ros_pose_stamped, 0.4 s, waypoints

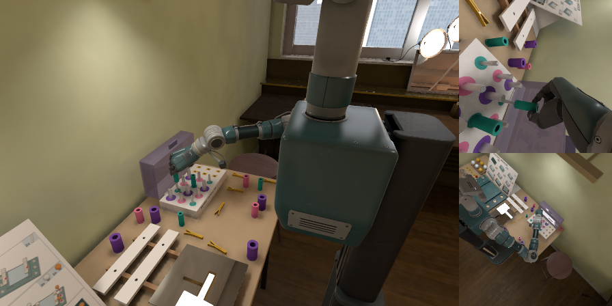R 558 -230 140, 65 -23 -72, 33 94 0, 8, tips 15 30 124, 16 61 125, 7 45 63, -10 43 56, -22 42 51. Base. Camera 66 455 687, 31 -81 -49, -94 -35 -1
pose: {position: {x: 0.5576, y: -0.2303, z: 0.1401}, orientation: {x: 0.157, y: 0.914, z: -0.063, w: 0.368}}
gripper: {position: 0.0076}
thumb: {thumb_x: 0.0150, thumb_y: 0.0302, thumb_z: 0.1241}
index: {index_x: 0.0156, index_y: 0.0609, index_z: 0.1255}
middle: {middle_x: 0.0065, middle_y: 0.0447, middle_z: 0.0630}
ring: {ring_x: -0.0101, ring_y: 0.0426, ring_z: 0.0557}
little: {little_x: -0.0218, little_y: 0.0416, little_z: 0.0509}
base: {forward: 0.0000, left: 0.0000, turn_left: 0.000}

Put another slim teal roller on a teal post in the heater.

pose: {position: {x: 0.5584, y: -0.2303, z: 0.1158}, orientation: {x: 0.156, y: 0.916, z: -0.065, w: 0.364}}
gripper: {position: 0.0000}
thumb: {thumb_x: 0.0158, thumb_y: 0.0424, thumb_z: 0.1204}
index: {index_x: 0.0177, index_y: 0.0496, index_z: 0.1224}
middle: {middle_x: 0.0065, middle_y: 0.0442, middle_z: 0.0636}
ring: {ring_x: -0.0103, ring_y: 0.0428, ring_z: 0.0553}
little: {little_x: -0.0211, little_y: 0.0408, little_z: 0.0517}
base: {forward: -0.0002, left: -0.0001, turn_left: 0.000}
